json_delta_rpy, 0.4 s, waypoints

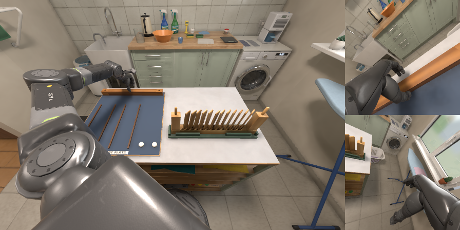R 316 -438 1194, 0 0 -100, 100 0 0, 96, tips 15 -12 123, 21 106 124, 4 106 125, -13 107 122, -28 104 102. L 450 704 918, 0 0 -100, -82 -57 0, 54, tips 15 -13 124, 24 -81 126, 6 -81 125, -10 -40 66, -21 -39 59. Base. Head 36 48. Camera 64 47 1412, 53 39 -75, 59 -81 -1

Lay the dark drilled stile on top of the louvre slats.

{"right": {"position": {"x": -0.2, "y": -0.3, "z": -0.1}, "thumb": {"thumb_x": -0.1, "thumb_y": 0.1, "thumb_z": 0.0}}, "left": {"position": {"x": 0.7, "y": -2.1, "z": -35.8}, "rotation": {"roll": 0.0, "pitch": 0.0, "yaw": 0.1}, "grip": 0.57, "thumb": {"thumb_x": 0.0, "thumb_y": 0.2, "thumb_z": 0.0}, "index": {"index_x": 0.0, "index_y": -0.5, "index_z": 0.0}, "middle": {"middle_x": 0.0, "middle_y": -0.6, "middle_z": 0.0}, "ring": {"ring_x": 0.0, "ring_y": 0.0, "ring_z": 0.2}, "little": {"little_x": 0.3, "little_y": 0.0, "little_z": 0.0}}, "base": {"forward": 0.1, "left": 0.0, "turn_left": 0.0}, "head": {"pan": 0.1, "tilt": 0.0}}
